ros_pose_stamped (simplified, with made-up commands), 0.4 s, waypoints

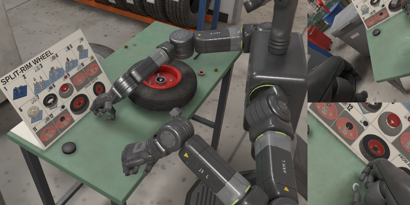R 616 87 4, 0 1 -100, 98 -17 0, 14, tips 17 26 107, 17 67 108, 6 44 74, -10 40 66, -22 39 59. L 370 420 168, 0 0 -100, -100 1 0, 14, tips 15 -26 124, 15 -68 126, 6 -43 74, -10 -40 66, -21 -39 59. Base. Camera 184 972 940, 18 -73 -66, -97 -24 0
right_pose: {position: {x: 0.6164, y: 0.0866, z: 0.0036}, orientation: {x: -0.766, y: -0.643, z: -0.002, w: 0.002}}
right_gripper: {position: 0.0142}
right_thumb: {thumb_x: 0.0171, thumb_y: 0.0260, thumb_z: 0.1066}
right_index: {index_x: 0.0172, index_y: 0.0670, index_z: 0.1076}
right_middle: {middle_x: 0.0063, middle_y: 0.0435, middle_z: 0.0741}
right_ring: {ring_x: -0.0098, ring_y: 0.0402, ring_z: 0.0659}
right_little: {little_x: -0.0216, little_y: 0.0392, little_z: 0.0594}
left_pose: {position: {x: 0.3699, y: 0.4202, z: 0.1679}, orientation: {x: -0.705, y: 0.709, z: 0.001, w: 0.002}}
left_gripper: {position: 0.0144}
left_thumb: {thumb_x: 0.0152, thumb_y: -0.0261, thumb_z: 0.1243}
left_index: {index_x: 0.0151, index_y: -0.0676, index_z: 0.1258}
left_middle: {middle_x: 0.0061, middle_y: -0.0434, middle_z: 0.0742}
left_ring: {ring_x: -0.0101, ring_y: -0.0403, ring_z: 0.0664}
left_little: {little_x: -0.0213, little_y: -0.0391, little_z: 0.0592}
base: {forward: 0.0000, left: 0.0000, turn_left: 0.000}

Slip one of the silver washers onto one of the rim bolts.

right_pose: {position: {x: 0.6173, y: 0.0866, z: -0.0055}, orientation: {x: -0.764, y: -0.646, z: -0.006, w: 0.000}}
right_gripper: {position: 0.0136}
right_thumb: {thumb_x: 0.0170, thumb_y: 0.0275, thumb_z: 0.1065}
right_index: {index_x: 0.0168, index_y: 0.0671, index_z: 0.1076}
right_middle: {middle_x: 0.0062, middle_y: 0.0435, middle_z: 0.0741}
right_ring: {ring_x: -0.0098, ring_y: 0.0402, ring_z: 0.0660}
right_little: {little_x: -0.0214, little_y: 0.0392, little_z: 0.0595}
left_pose: {position: {x: 0.3698, y: 0.4195, z: 0.1676}, orientation: {x: -0.708, y: 0.706, z: -0.002, w: 0.002}}
left_gripper: {position: 0.0149}
left_thumb: {thumb_x: 0.0153, thumb_y: -0.0260, thumb_z: 0.1243}
left_index: {index_x: 0.0149, index_y: -0.0679, index_z: 0.1256}
left_middle: {middle_x: 0.0062, middle_y: -0.0435, middle_z: 0.0734}
left_ring: {ring_x: -0.0102, ring_y: -0.0403, ring_z: 0.0659}
left_little: {little_x: -0.0212, little_y: -0.0393, little_z: 0.0590}
base: {forward: 0.0001, left: -0.0002, turn_left: 0.000}
